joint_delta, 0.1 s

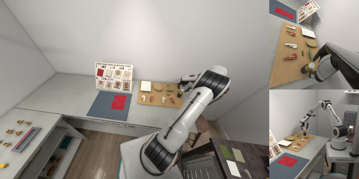R joints 62 45 70 14 85 -132, 478 -505 916, 0 0 -100, 87 50 0, 27, tips 21 32 176, 22 100 178, 9 62 105, -15 57 93, -30 55 85. Torso joints 498. Base. Camera 18 131 1566, 66 -20 -72, -29 -96 0

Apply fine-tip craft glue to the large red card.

R501507512512481493501t500501500i500499500m500500501r500500500l500500500 B500500500
